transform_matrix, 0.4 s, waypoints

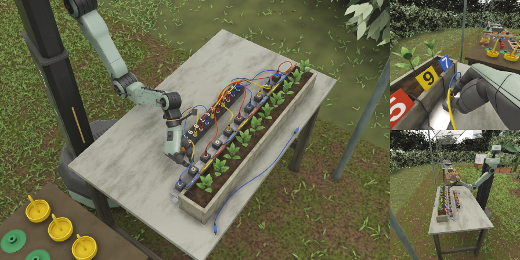R 148 -732 884, 30 -45 -84, -87 -49 -5, 0, tips 19 45 148, 21 71 150, 8 54 76, -14 51 68. Base. Camera -380 -1541 2270, 36 52 -77, 83 -56 0
matrix: 0.390 -0.871 0.298 0.148 -0.745 -0.488 -0.454 -0.732 0.541 -0.045 -0.840 0.884; gripper: 0.000; thumb: 0.019 0.045 0.148; index: 0.021 0.071 0.150; middle: 0.008 0.054 0.076; ring: -0.014 0.051 0.068
base: 0.000 0.000 0.000

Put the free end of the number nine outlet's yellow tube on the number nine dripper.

matrix: 0.390 -0.871 0.298 0.154 -0.744 -0.489 -0.455 -0.740 0.543 -0.045 -0.839 0.881; thumb: 0.020 0.052 0.146; index: 0.023 0.061 0.147
